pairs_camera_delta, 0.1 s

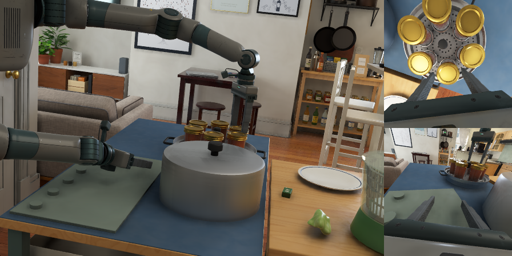R -182 108 1464, 44 17 88, 85 22 -47, 86. L 181 -6 1701, -11 96 25, -34 -27 90, 86. Base. Camera 535, 10 -96 -25

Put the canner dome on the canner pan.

R: position x=-1 y=+0 z=+0 | L: position x=-2 y=-43 z=-35 rotation rx=+0.6 ry=-7.9 rz=-1.5 | base forward=+0 left=+0 turn_left=+0.0
